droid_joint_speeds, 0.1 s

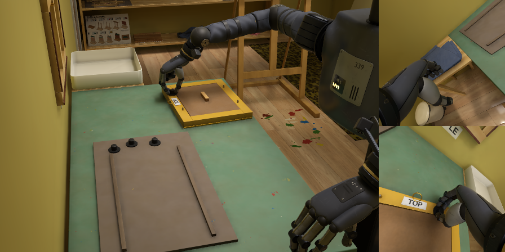R joints 111 106 -120 109 63 -50 32, 414 -564 43, 0 0 -100, 94 -34 0, 12, tips 14 32 124, 24 60 125, 5 58 125, -10 43 56, -22 42 51. L joints 68 90 -57 118 82 -64 21, 469 391 172, 1 -1 -100, -98 17 -1, 72, tips 15 -3 125, 21 -90 125, 4 -91 125, -12 -91 122, -28 -93 108. Torso joints 573. Camera 865 807 688, -31 -82 -48, -93 36 0

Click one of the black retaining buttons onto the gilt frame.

[0.06, 0.06, 0.17, 0.10, 0.06, -0.22, -0.06, 1.00, 0.000, 0.000, 0.000, 0.000, 0.000, 0.000, 0.000, 0.000, 0.000, 0.000, 0.000, 0.000, 0.000, 0.000, 0.000, -0.01, 0.04, -0.01, 0.00, 0.02, 0.05, -0.03, 0.25, 0.000, 0.000, 0.000, 0.000, 0.000, 0.000, 0.000, 0.000, 0.000, 0.000, 0.000, 0.000, 0.000, 0.000, 0.000, 0.003]
